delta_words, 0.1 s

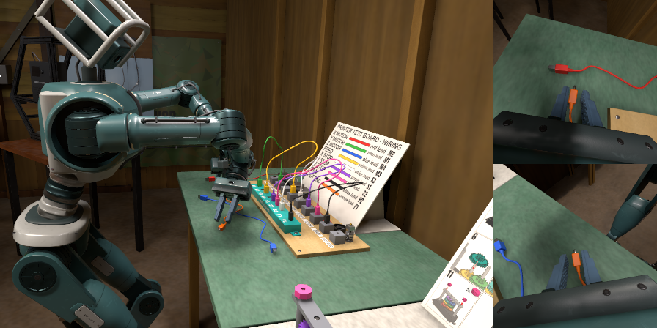R -55 434 1027, -24 70 -67, -94 0 35, 25. L -83 438 1441, -17 71 69, 97 1 23, 22. Base. Camera 467, 1 25 97, 100 -3 0

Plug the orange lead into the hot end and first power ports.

R down 15 near 1 tipaway 0 close 3 L down 13 near 1 tipaway 0
